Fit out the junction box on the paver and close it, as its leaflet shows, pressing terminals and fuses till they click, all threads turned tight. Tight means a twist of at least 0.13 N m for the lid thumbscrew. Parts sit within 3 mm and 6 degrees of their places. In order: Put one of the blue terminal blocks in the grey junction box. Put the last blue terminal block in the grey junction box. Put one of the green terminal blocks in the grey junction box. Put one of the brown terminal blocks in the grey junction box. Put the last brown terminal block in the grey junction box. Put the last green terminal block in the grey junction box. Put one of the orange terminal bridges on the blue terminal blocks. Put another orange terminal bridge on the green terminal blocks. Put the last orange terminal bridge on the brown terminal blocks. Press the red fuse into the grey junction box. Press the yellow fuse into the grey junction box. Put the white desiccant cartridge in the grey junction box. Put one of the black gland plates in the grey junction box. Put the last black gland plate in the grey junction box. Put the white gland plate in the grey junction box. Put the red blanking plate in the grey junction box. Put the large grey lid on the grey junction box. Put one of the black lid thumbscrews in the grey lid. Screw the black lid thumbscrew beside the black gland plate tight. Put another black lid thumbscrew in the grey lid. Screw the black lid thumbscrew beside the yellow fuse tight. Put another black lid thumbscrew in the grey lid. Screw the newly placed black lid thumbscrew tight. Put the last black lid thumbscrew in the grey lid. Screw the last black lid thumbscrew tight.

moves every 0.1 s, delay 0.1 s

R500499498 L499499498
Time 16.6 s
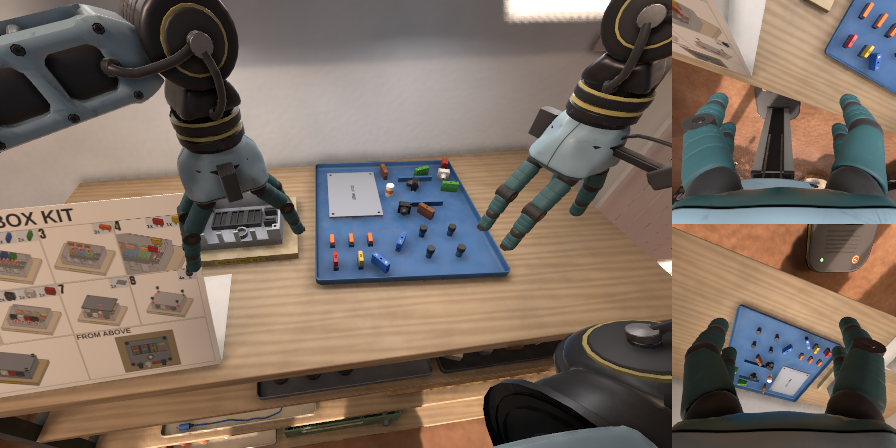C544 R563567328500600500411500454112t519434631i519566631m481566631r481434631e608519267 L469570321500600500589500546112t519566631i519434631m481434631r481566631e414526268 E473545

hold
hold
L500500499
L500500499
R499500499
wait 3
R499500499500499500500t500501500i500499500m500499500r500501500
R496504505499494501500t500512500i500488500m500488500r500512500
R492511513498487503500
R486520525497477505500t500511500i500489500m500489500r500511500
R480528534497468507500t500510499i500490499m500490499r500510499
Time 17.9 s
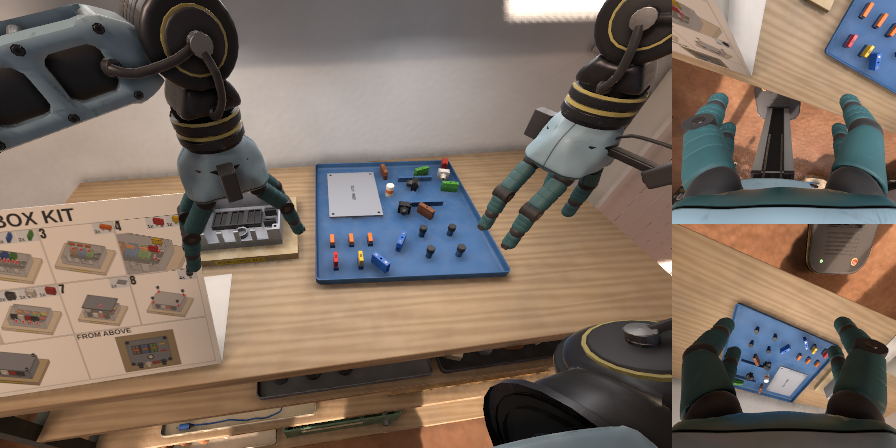C544 R562568330499600499414499449098t519443632i519558632m481558632r481442632e608520270 L469569321500600500589500546112t519566631i519434631m481434631r481566631e414526269 E473545

R475534539496462509500t500511500i500490500m500490500r500510500
R471537540497458510500t500511500i500489500m500489500r500511500
R468538538498457512500t500512500i500489500m500489500r500511500
R465538534499456513500t500505500i500489500m500489500r500511500
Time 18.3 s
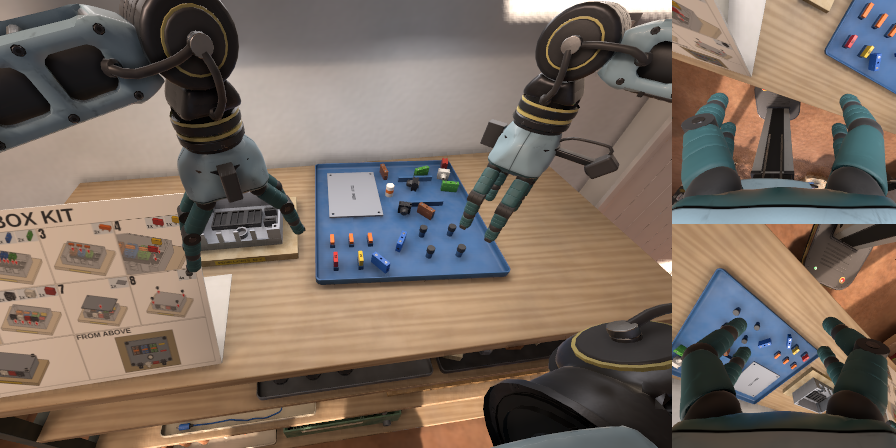C544 R555577341493599492438489422075t519455631i519547631m481547631r481453631e609528287 L469570321500600500589500546112t519566631i519434631m481434631r481566631e414526268 E473545

R462539529500456514500t500505500i500496500m500496500r500504500e484598562
R459539524501457515500t500504500i500496500m500496500r500504500e473604554
R456539520502457516500i500495499m500495499r500505499e467588543
R452539515503457517500t500514497i500479496m500479496r500521496e465563533
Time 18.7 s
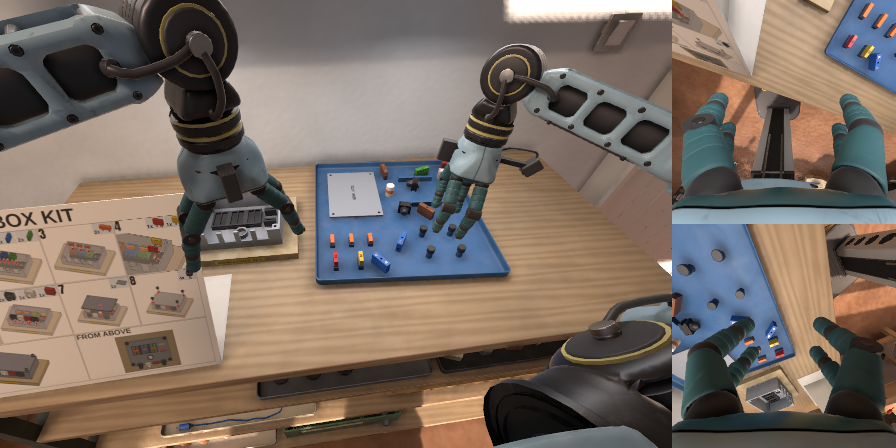C544 R544589351484597485482482403059t519463631i519538631m481538631r481462631e606553306 L469570321500600500589500546112t519566631i519434631m481434631r481566631e414526268 E473545

R451540510504457517500t500505499i500492499m500492499r500508499
R452541506505457518500t500498500i500502500m500502500r500498500
R457543503506459518500
R463544501506462518500
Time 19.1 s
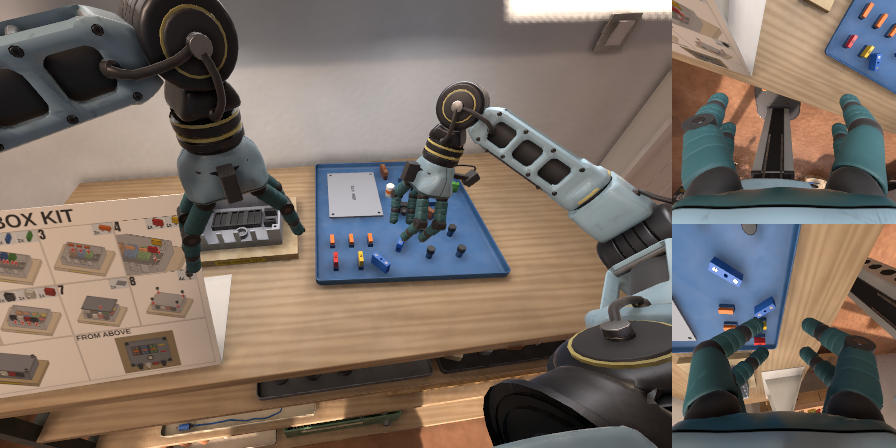C544 R528603355474593476535486407045t519468630i519530630m481530630r481470630e593574316 L469570321500600500589500546112t519566631i519434631m481434631r481566631e414526268 E473545

R474539500506469515500
R484532499505477512500
R492522498
R496513498
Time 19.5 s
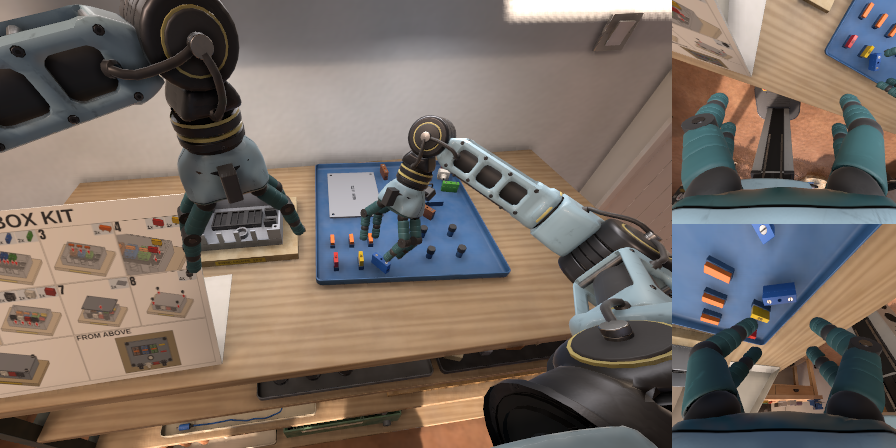C544 R521614355469590471562496422053t519465631i519535631m481535631r481465631e590579316 L469570321500600500589500546112t519566631i519434631m481434631r481566631e415526268 E473545

hold
R499502499
hold
hold
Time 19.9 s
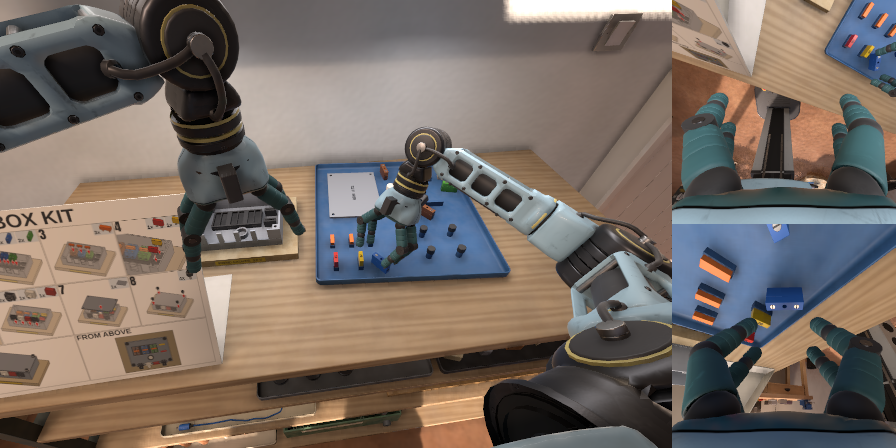C544 R520617355467590471566500425053t519465631i519535631m481535631r481465631e589580316 L469570321500600500589500546112t519566631i519434631m481434631r481566631e414526268 E473545

hold
hold
hold
R500499498
R500498497
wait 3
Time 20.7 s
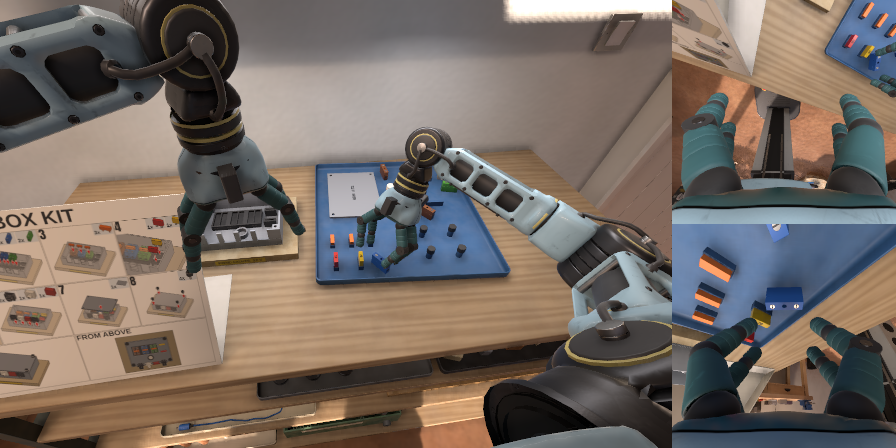C544 R520617355467590471566500425053t519465631i519535631m481535631r481465631e590580316 L469570321500600500589500546112t519566631i519434631m481434631r481566631e414526268 E473545

hold
R500505498500499500500
R500511498
R500516498
R500518498
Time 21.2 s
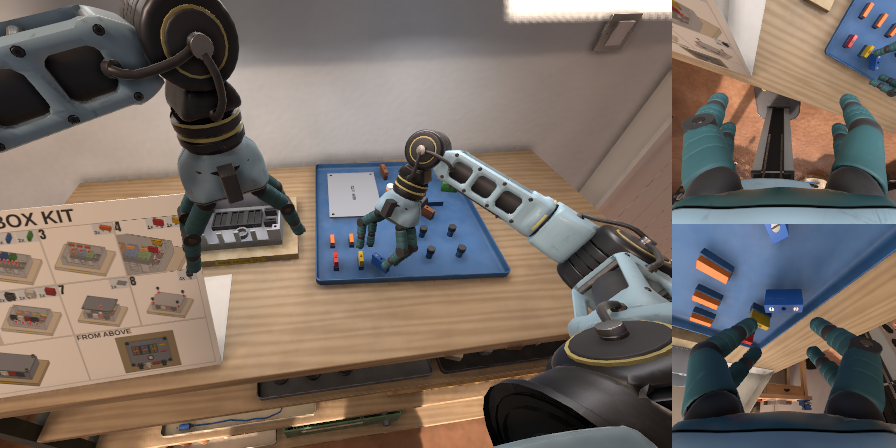C544 R520620355467590470567500426053t519465631i519535631m481535631r481465631e590581315 L469570321500600500589500546112t519566631i519434631m481434631r481566631e414526268 E473545

R499516498
R499513498
hold
hold
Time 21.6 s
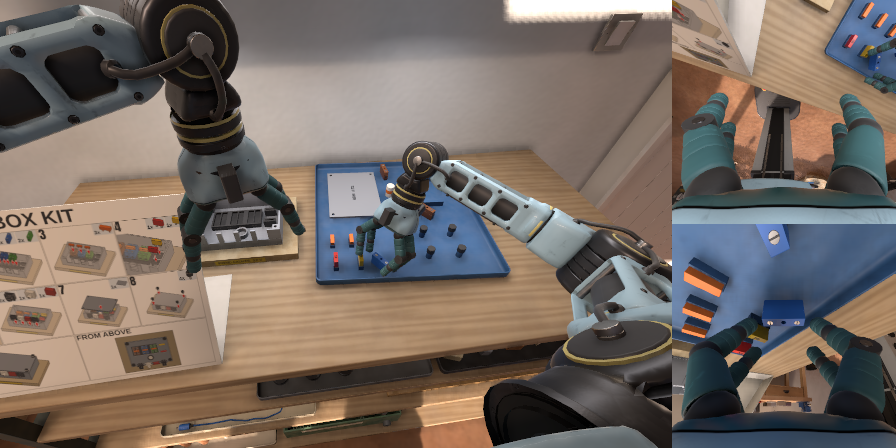C544 R520624355467590470567500426054t519465631i519535631m481535631r481465631e590582315 L469570321500600500589500546112t519566631i519434631m481434631r481566631e414526268 E473545

hold
Rt500506500i500494500m500494500r500506500
Rt500504500i500495500m500495500r500505500
Rt500515497i500477495m500477495r500523495
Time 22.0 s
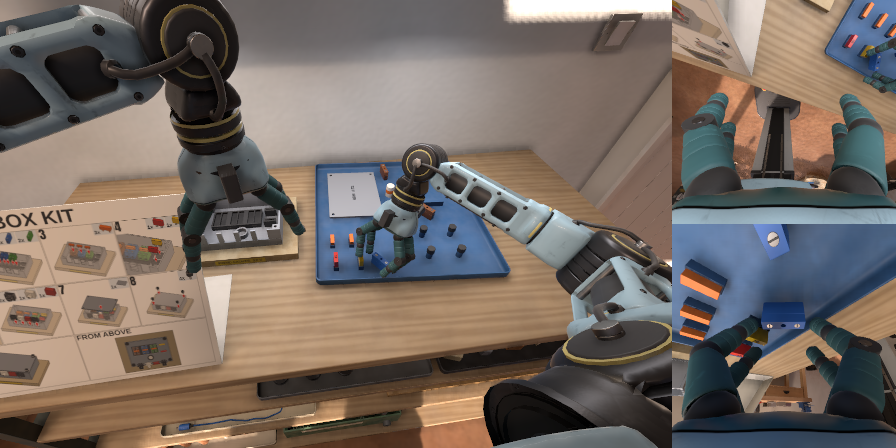C544 R520625354467590471567500426049t519467631i519533631m481533631r481467631e590582315 L469570321500600500589500546112t519566631i519434631m481434631r481566631e414526268 E473545

Rt500505500i500495500m500495500r500505500
Rt500499501i500501501m500496501r500504501
Rt500511498i500483496m500489497r500511497
Rt500525491i500464484m500470486r500530486
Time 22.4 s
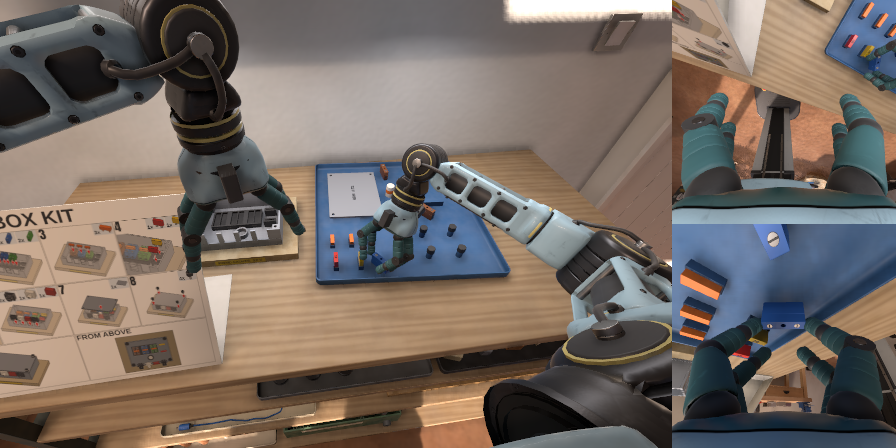C544 R520625354467590471567500426041t519471631i519528631m481522630r481478630e590582315 L469570321500600500589500546112t519566631i519434631m481434631r481566631e414526268 E473545

Rt500532486i500454475m500460476r500540476
Rt500527489i500460480m500475486r500525486
Rt500524492i500464484m500489495r500511495
Rt500517496i500472490m500496500r500504500
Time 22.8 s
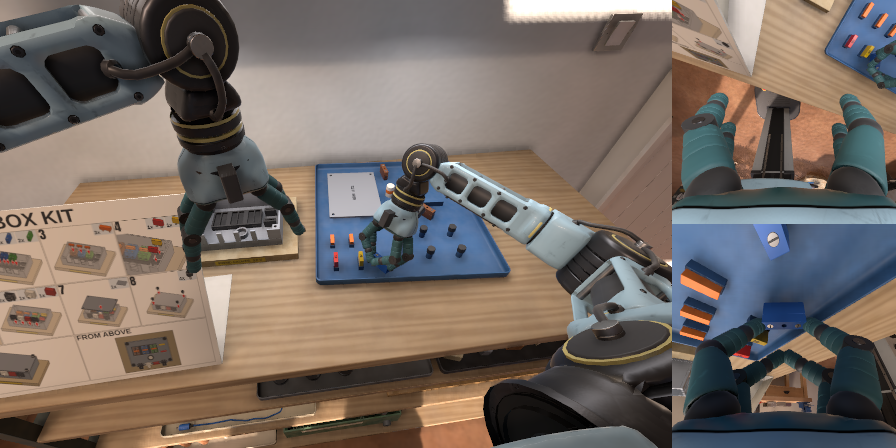C544 R520625354467590471567500426037t519474630i519527631m481505624r481495624e590582315 L469570321500600500589500546112t519566631i519434631m481434631r481566631e414526268 E473545

Rt500514498i500477494m500501502r500499502
Rt500511499i500482496m500505503r500495503
Rt500509499i500486497m500507503r500493503
Rt500507499i500488498m500509503r500491503
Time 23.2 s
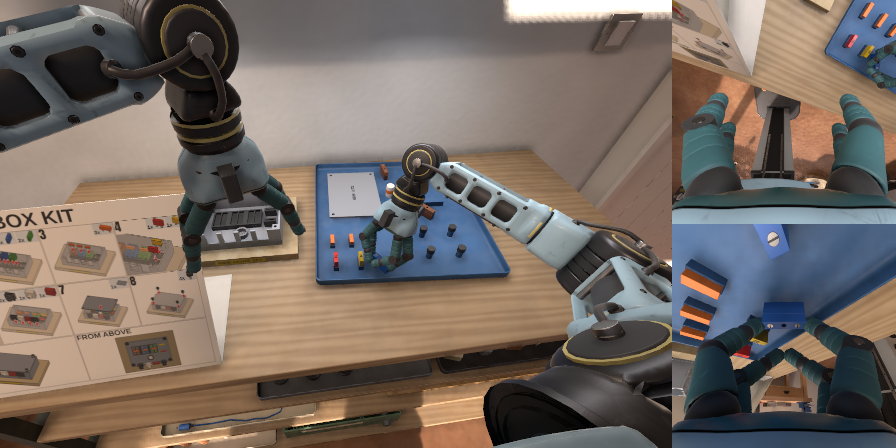C544 R520625354467590471567500426039t519473631i519528631m481509627r481491627e590582315 L469570321500600500589500546112t519566631i519434631m481434631r481566631e414526268 E473545

R500499499t500509498i500485496m500505501r500495501
R500492499t500520494i500469489m500487494r500513494
R500482499t500531486i500454475m500470481r500530481
R500469499t500536483i500449468m500466476r500534476
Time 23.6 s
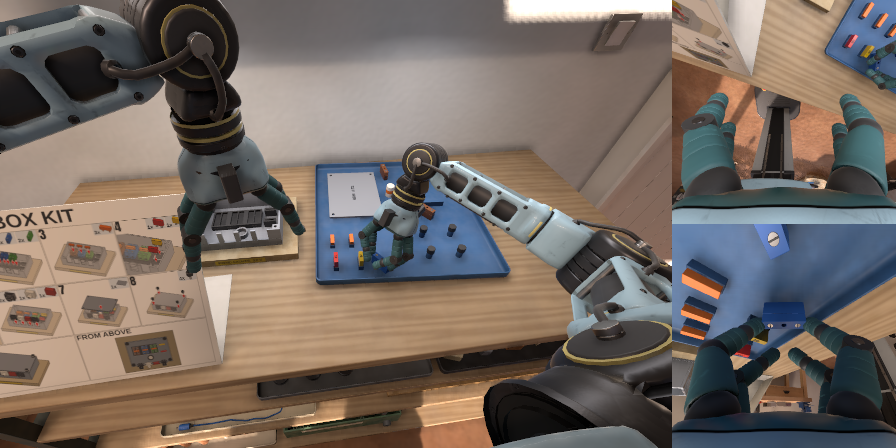C544 R520624355467590471567500426038t519473631i519527631m481508626r481492626e590582315 L469570321500600500589500546112t519566631i519434631m481434631r481566631e414526268 E473545

R500459498t500536482i500448466m500473479r500527479
R500453498t500535483m500473480r500527480
R500452498
R499458499
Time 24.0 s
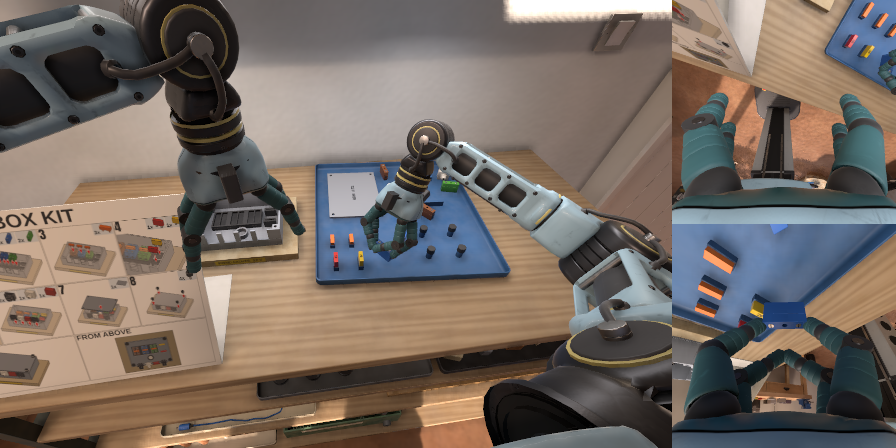C544 R520610355467590471567500426036t519475630i519527631m481505625r481495625e590578317 L469570321500600500589500546112t519566631i519434631m481434631r481566631e414526268 E473545

R499467499e498487508
R499478499
R500487498
R500493498
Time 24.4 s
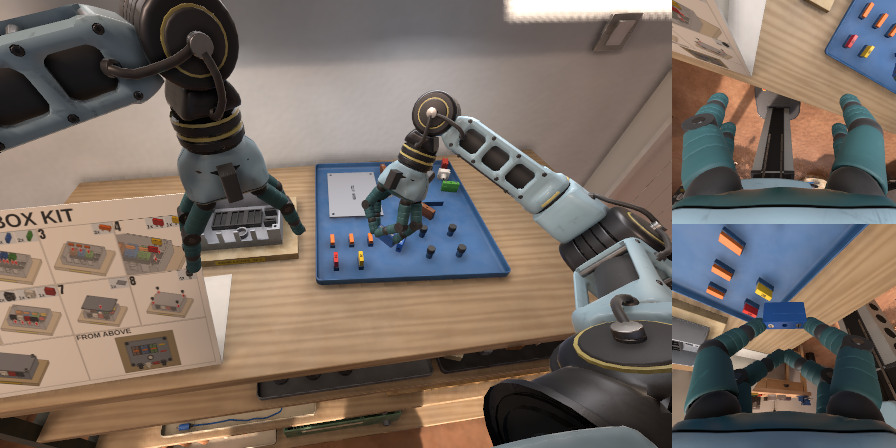C544 R520602355468590471567500426036t519475630i519527631m481505625r481495625e589575319 L469570321500600500589500546112t519566631i519434631m481434631r481566631e415526268 E473545

hold
hold
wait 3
R501499498 B500500502
R503499498500501500500 B500499504
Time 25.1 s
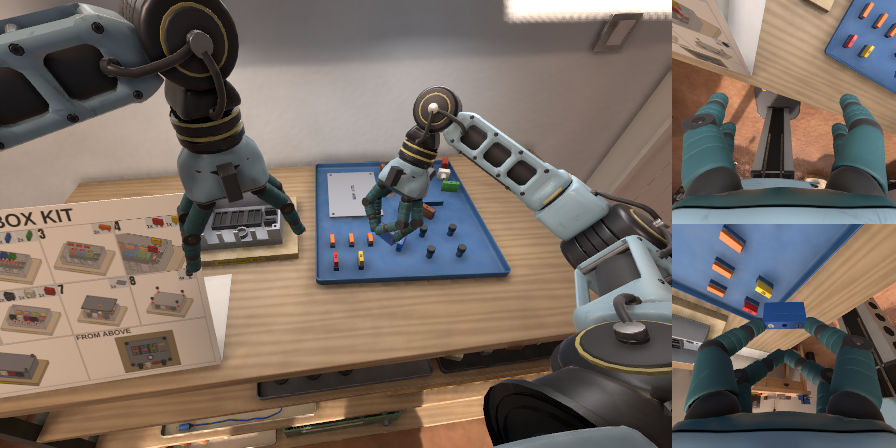C544 R520601354467590471567500426036t519475630i519527631m481505625r481495625e589574319 L469569321500600500589500546112t519566631i519434631m481434631r481566631e414525268 E473545

R504499498 B499499505
R506499498500502500500 B499499506
R507499498500502500500 B499499508
R508499497500502500500 B499499509
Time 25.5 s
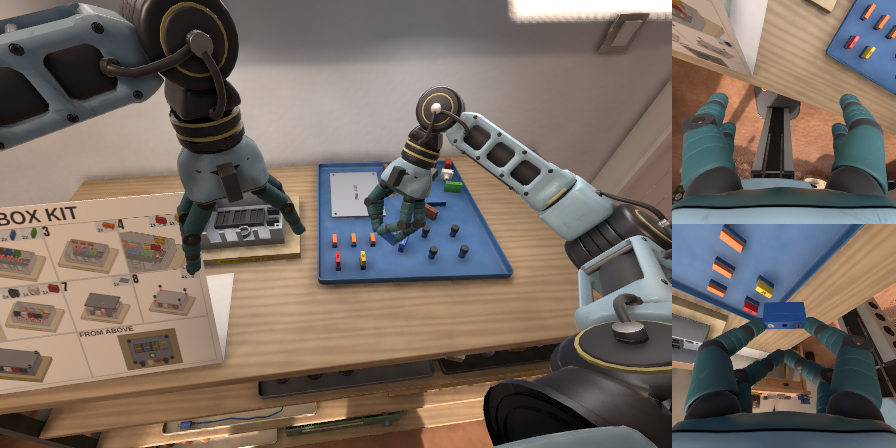C544 R521601354467590471566500425036t519475630i519527631m481505625r481495625e590573318 L469569321500600500589500546112t519566631i519434631m481434631r481566631e414525268 E473545

R509500498500503500500 B498499510
R510500497500503500500 B498498512
R512499497500503500500 B498498514
R513499496500504500500 B499498514
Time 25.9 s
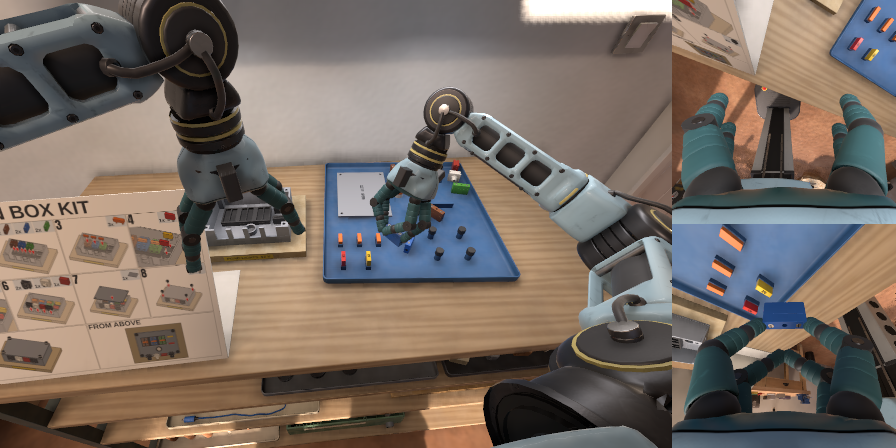C544 R524601354466590472564500423036t519475630i519527631m481505625r481495625e594571316 L469569321500600500589500546112t519566631i519434631m481434631r481566631e415525268 E473545

R514499496500504500500 B498498515
R515499496500504500500 B498497517
R517499496500504500500 B498497518
R518499495500505500500 B498497519
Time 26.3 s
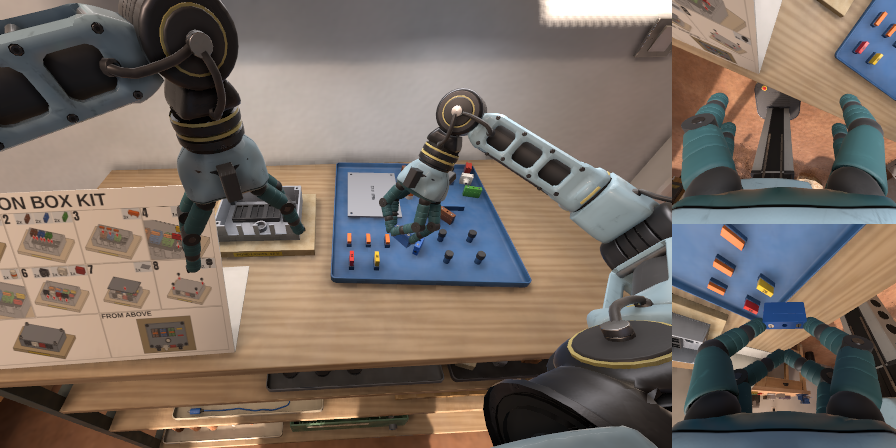C544 R528601353465590473560500420036t519475630i519527631m481505625r481495625e599567313 L469569321500600500589500546112t519566631i519434631m481434631r481566631e414526267 E473545

R518499495500505500500 B497497519
R519499494500506499500 B497497521
R520499493500506499500 B497497522
R521499492500506499500 B497497522
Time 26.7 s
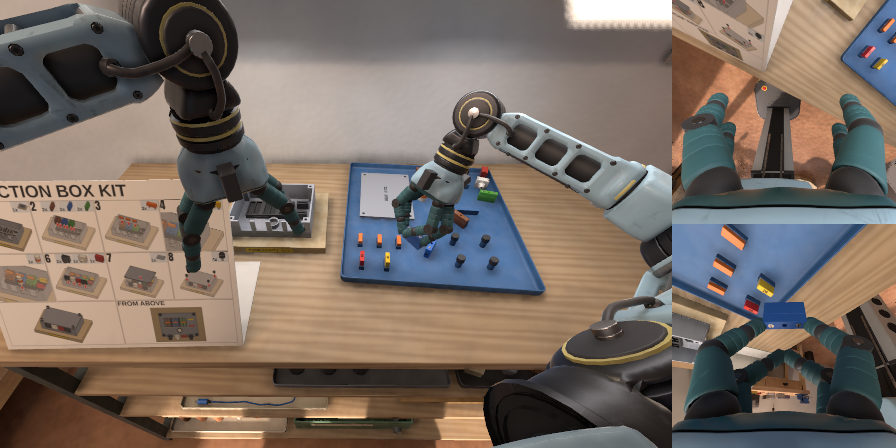C544 R534601352463590475556500417036t519475630i519527631m481505625r481495625e604558308 L469569321500600500589500546112t519566631i519434631m481434631r481566631e414526267 E473545

R521499492500506500500 B497497523
R522499492500506500500 B497497524
R522499492500506500500 B497496524
R523498491500507500500 B497496524
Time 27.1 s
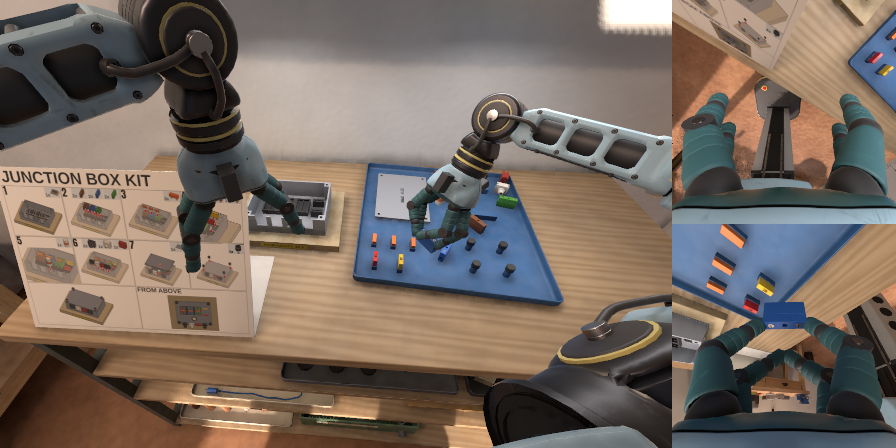C544 R539601351462590477551500414036t519475630i519527631m481505625r481495625e607546303 L469569321500600500589500546112t519566631i519434631m481434631r481566631e414526268 E473545

R524498491500507500500 B497496525
R524499490500507500500 B497496526
R523499489500507500500 B497496526
R523499489500507500500 B497496526
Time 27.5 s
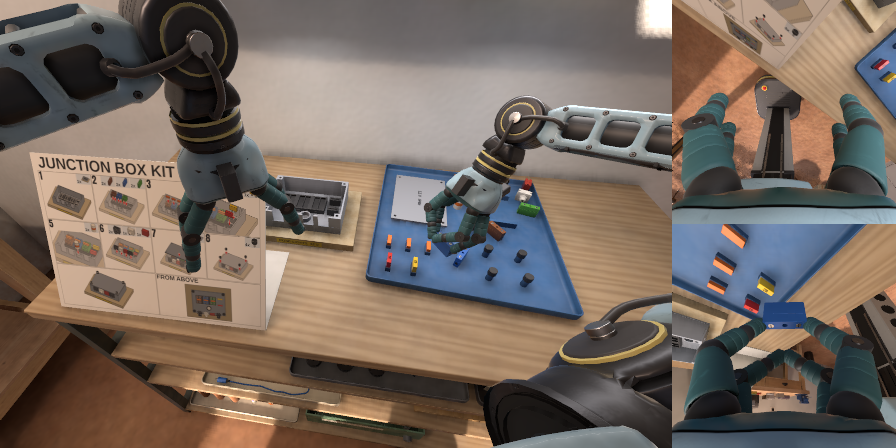C544 R547601349461590480545500411036t519475630i519527631m481505625r481495625e608534296 L469569321500600500589500546112t519566631i519434631m481434631r481566631e414526268 E473545

R523499488500507499500 B497496526
R523499488500507499500 B496496526
R523499488500507499500 B496497526
R523499487500507500500 B497497525
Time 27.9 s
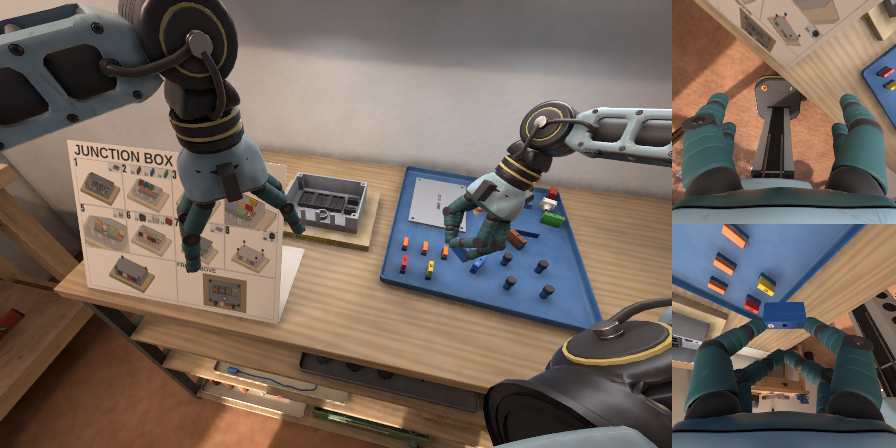C544 R555601345459590483537500407036t519475630i519527631m481505625r481495625e608527288 L469570321500600500589500546112t519566631i519434631m481434631r481566631e414526267 E473545

R522498487500507500500 B497496525
R521499487500507500500 B497496525
R521499487500507500500t500534484i500448465 B497496525
R520499486500507500500 B497496524
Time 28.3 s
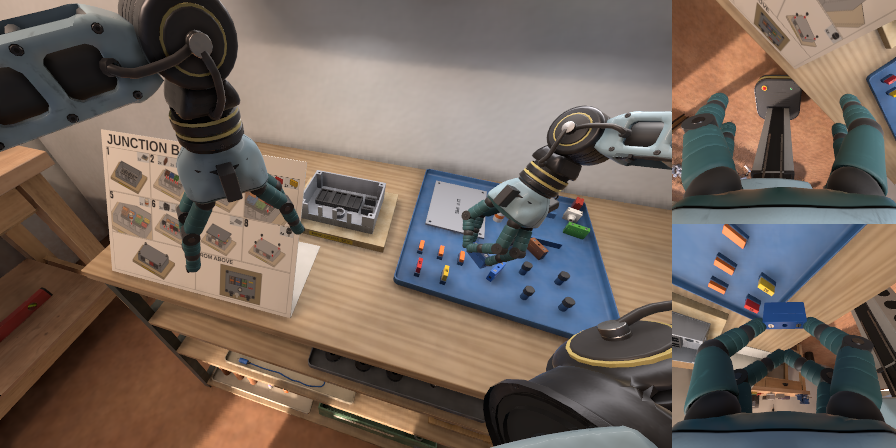C544 R561601342458590487530500405036t519475630i519527631m481505625r481495625e608523282 L469569321500600500589500546112t519566631i519434631m481434631r481566631e414526267 E473545

R519499486500506500500 B497496524
R519499485500506500500 B497497523
R518499486500506499500 B497497523
R517499486500506499500 B497497522
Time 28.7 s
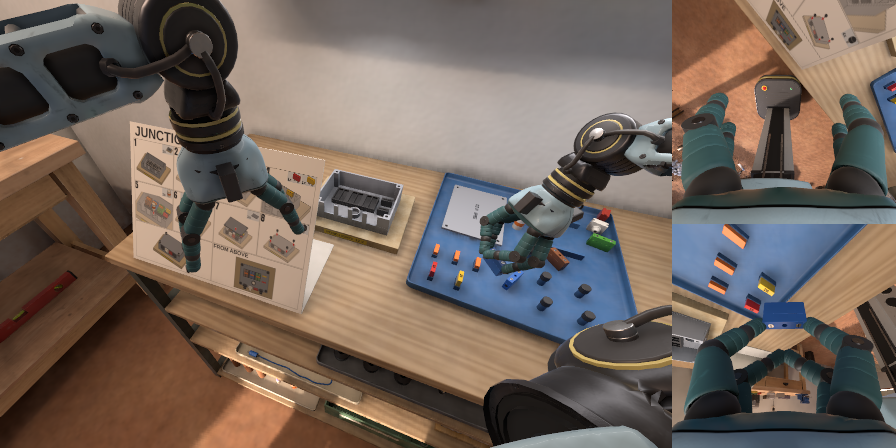C544 R567601338457590490523500403036t519475630i519527631m481505625r481495625e608520276 L469569321500600500589500546112t519566631i519434631m481434631r481566631e414526267 E473545

R516499487500506499500 B497497521
R516500487499505500500 B497497519
R515499487499505500500 B498497519
R514499487500505500500 B498497518
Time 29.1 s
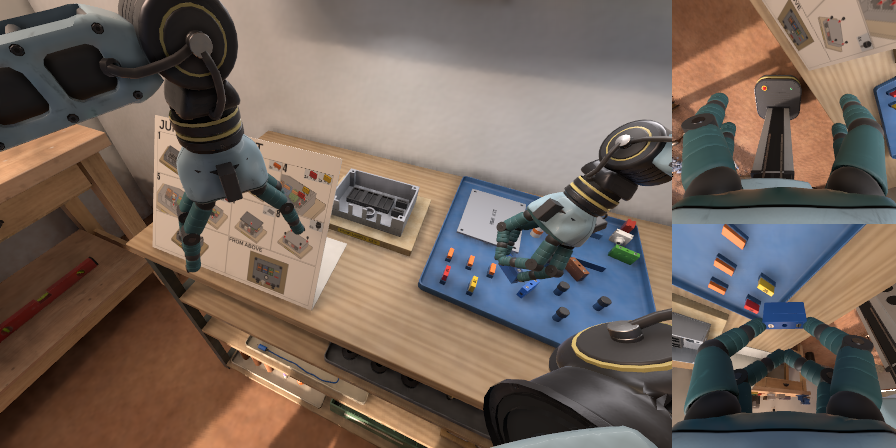C544 R572601335457590492518500402036t519475630i519527631m481505625r481495625e607518271 L469569321500600500589500546112t519566631i519434631m481434631r481566631e414526268 E473545

R512499488500505500500 B498498517
R511499489500504500500 B498498515
R511499489500504500500 B498498514
R510499490 B498498513
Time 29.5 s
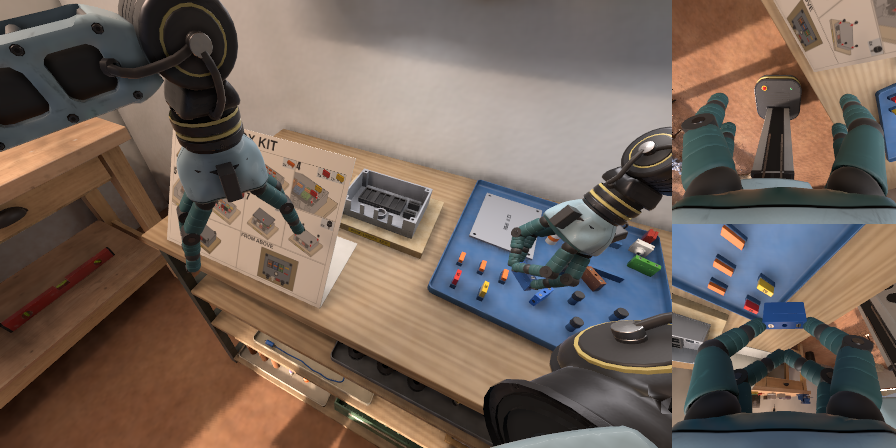C544 R576601332456590494513500401036t519475630i519527631m481505625r481495625e607517266 L468569321500600500589500546112t519566631i519434631m481434631r481566631e414526268 E473545

R509500491500503500500 B498498512
R508499491500503499500 B499498511
R507499492500503499500 B499499510
R505499493 B499499508
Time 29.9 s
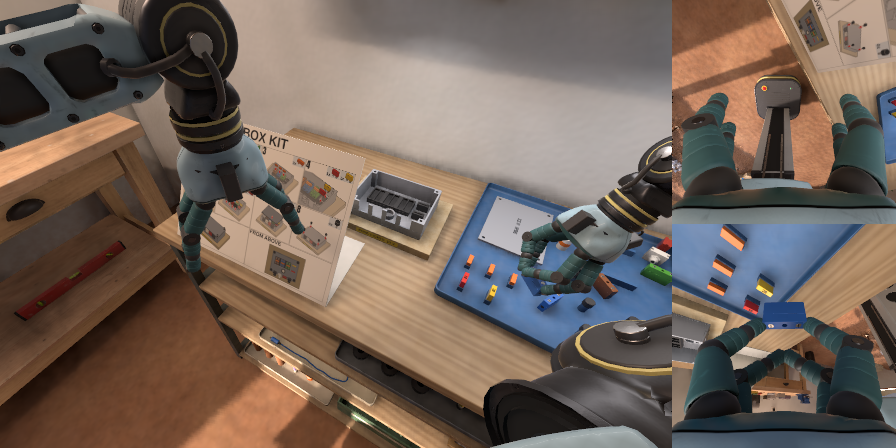C544 R579601330456590496509500400036t519475630i519527631m481505625r481495625e606516263 L469569321500600500589500546112t519566631i519434631m481434631r481566631e414526268 E473545

R504499494500502500500 B499499506
R504499494 B499499505
B500499504
R502499497500501500500
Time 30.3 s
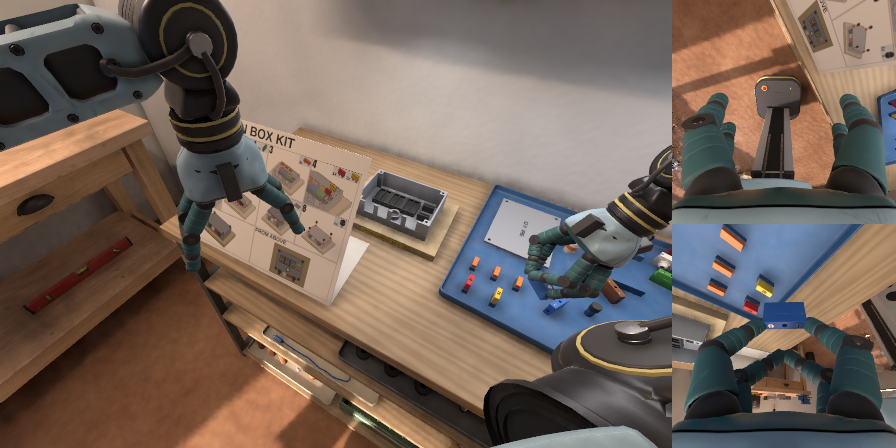C544 R581601328456590497507500400036t519475630i519527631m481505625r481495625e605516261 L469569321500600500589500546112t519566631i519434631m481434631r481566631e414526268 E473545

hold
hold
hold
hold
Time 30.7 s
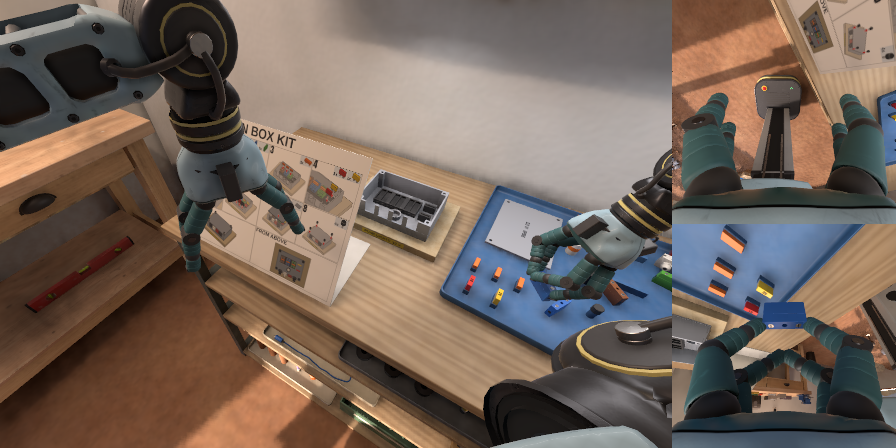C544 R582601327456590497506500400036t519475630i519527631m481505625r481495625e605516261 L468570321500600500589500546112t519566631i519434631m481434631r481566631e414526268 E473545

hold
hold
E488500
E461500
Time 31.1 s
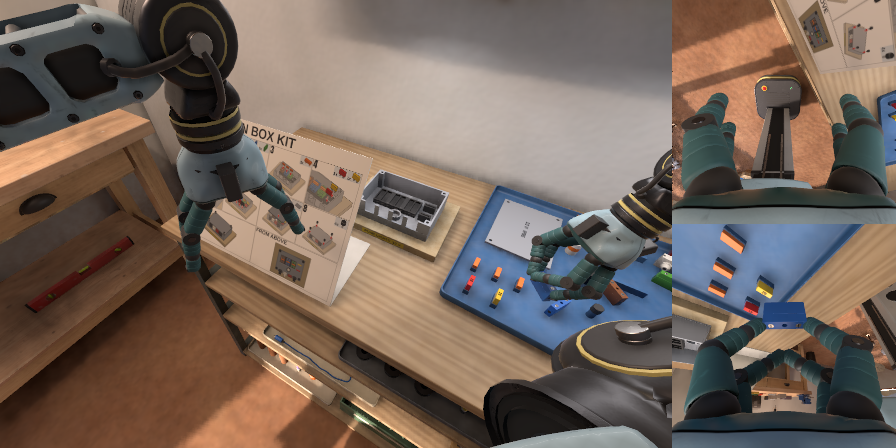C544 R581601328456590497507500400036t519475630i519527631m481505625r481495625e605516262 L468569321500600500588500547112t519566631i519434631m481434631r481566631e414526268 E472545

E428500
E402500
E395500
Rm500474480r500526480 E409500
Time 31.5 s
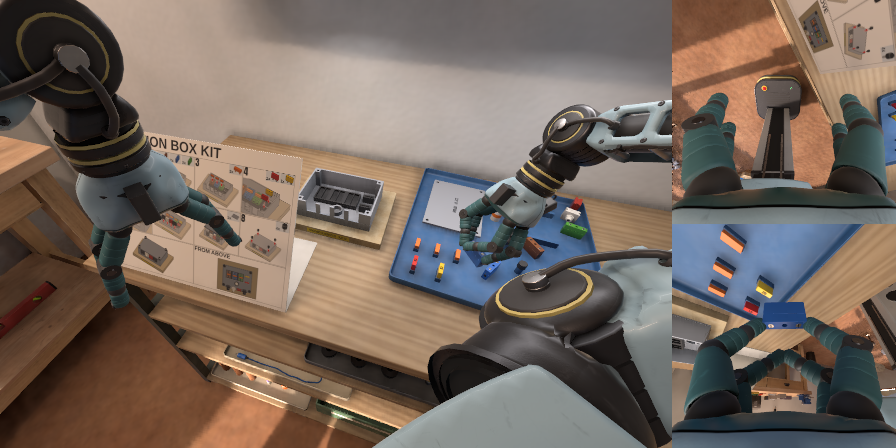C544 R546601350460590482539500408036t519475630i519527631m481505625r481495625e591516296 L441569306500600500568500574112t519566631i519434631m481434631r481566631e408526238 E453545

Rm500475480r500525480 E440500
Rt500534485i500448464
Rm500476480r500524480
Rm500477480r500523480
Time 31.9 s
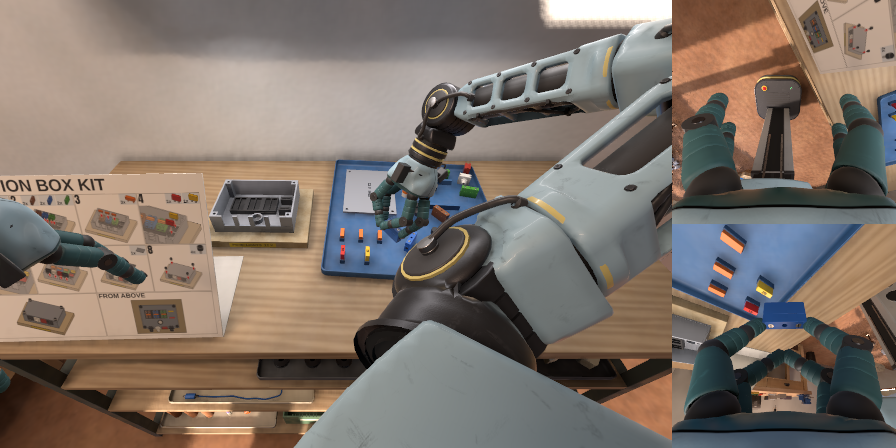C544 R522601357464590475557500418036t519475630i519527631m481505625r481495625e577516313 L428569293500600500551500586112t519566631i519434631m481434631r481566631e410526219 E441545

Rm500478480r500522480
hold
Rm500479482r500521482
R499499499
R490499504500502500500m500478483r500522483
R477500511500505499500m500477484r500523484
